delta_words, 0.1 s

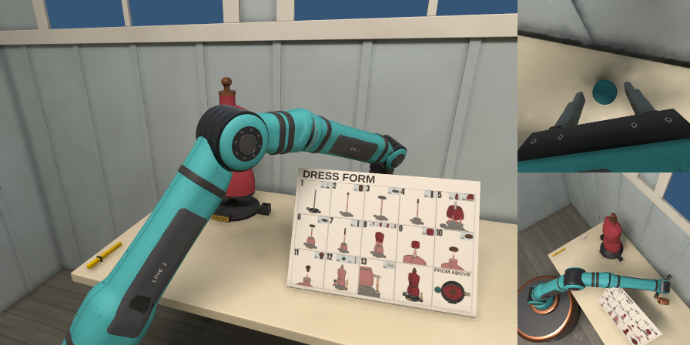R 373 537 1039, -3 94 34, 100 0 9, 72. Base. Camera 582, -1 37 93, 100 2 0

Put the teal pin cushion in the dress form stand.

R left 1 down 16 away 6 B500500500
